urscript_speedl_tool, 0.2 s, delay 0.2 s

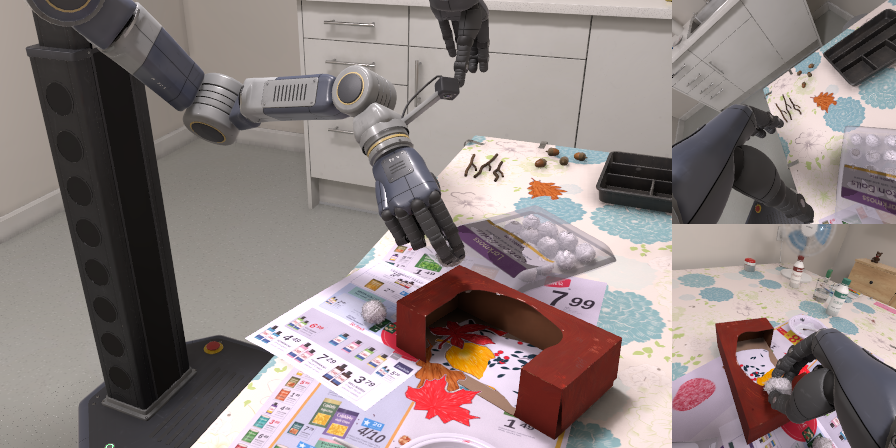R 128 428 760, 44 88 -18, -4 -18 -98, 12, tips 15 30 124, 23 57 125, 7 58 125, -10 41 65, -21 39 59. L 190 276 1024, 3 100 -8, -42 -6 -90, 96, tips 15 12 123, 21 -106 124, 4 -106 125, -13 -107 122, -28 -104 102. Camera 1297, -2 45 89, 100 3 0

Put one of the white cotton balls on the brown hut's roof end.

speedl(in_tool([-0.014, -0.026, 0.066, -0.01, 0.02, 0.00]), a=5) # right
rq_move(226) # right
set_thumb([0.000, 0.000, 0.000]) # right
set_index([0.000, 0.000, 0.000]) # right
set_middle([0.000, 0.000, 0.000]) # right
set_ring([0.000, 0.000, 0.000]) # right
set_little([0.000, 0.000, 0.000]) # right
speedl(in_tool([0.000, 0.000, 0.000, 0.00, 0.00, 0.00]), a=5) # left
rq_move(0) # left
set_thumb([0.000, 0.000, 0.000]) # left
set_index([0.000, 0.000, 0.000]) # left
set_middle([0.000, 0.000, 0.000]) # left
set_ring([0.000, 0.000, 0.000]) # left
set_little([0.000, 0.000, 0.000]) # left
